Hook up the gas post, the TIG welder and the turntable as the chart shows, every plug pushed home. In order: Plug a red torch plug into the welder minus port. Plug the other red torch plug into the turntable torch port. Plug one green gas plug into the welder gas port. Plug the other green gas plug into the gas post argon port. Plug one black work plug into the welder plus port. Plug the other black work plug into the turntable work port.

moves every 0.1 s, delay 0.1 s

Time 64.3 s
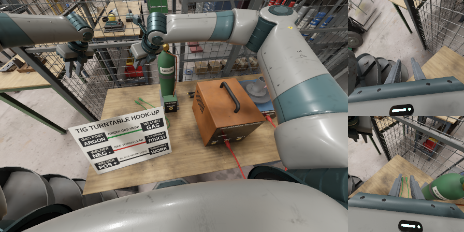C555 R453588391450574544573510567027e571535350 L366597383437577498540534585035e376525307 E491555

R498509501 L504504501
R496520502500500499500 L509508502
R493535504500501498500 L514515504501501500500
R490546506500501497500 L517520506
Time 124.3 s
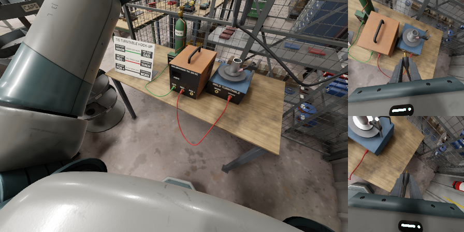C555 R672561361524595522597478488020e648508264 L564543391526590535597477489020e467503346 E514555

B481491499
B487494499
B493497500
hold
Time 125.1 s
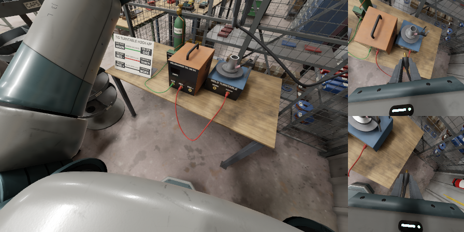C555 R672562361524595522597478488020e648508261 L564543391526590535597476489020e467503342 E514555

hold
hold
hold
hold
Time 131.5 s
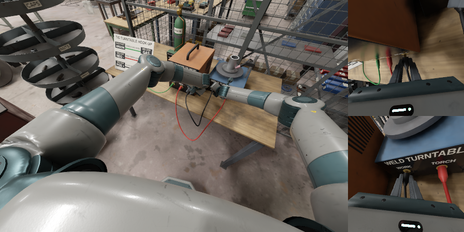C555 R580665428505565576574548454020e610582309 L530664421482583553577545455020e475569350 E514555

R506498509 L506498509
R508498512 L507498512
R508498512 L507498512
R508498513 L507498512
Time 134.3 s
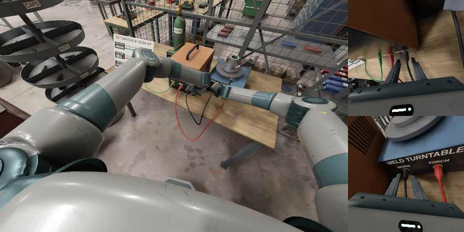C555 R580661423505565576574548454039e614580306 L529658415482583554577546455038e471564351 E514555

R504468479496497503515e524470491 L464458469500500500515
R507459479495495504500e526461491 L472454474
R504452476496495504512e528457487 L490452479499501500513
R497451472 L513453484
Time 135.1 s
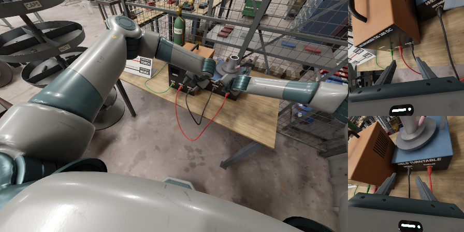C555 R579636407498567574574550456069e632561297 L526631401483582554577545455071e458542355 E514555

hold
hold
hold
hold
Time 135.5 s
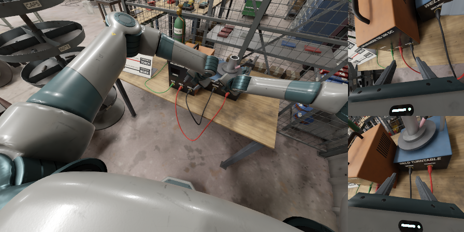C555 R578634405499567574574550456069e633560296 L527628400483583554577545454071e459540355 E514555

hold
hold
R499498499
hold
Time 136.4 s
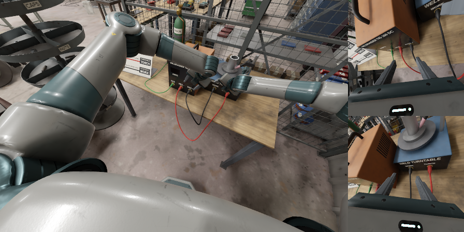C555 R577634405499567574574550456069e633560296 L527628400483583554577545454071e459540355 E514555

hold
hold
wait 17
R499499499
done
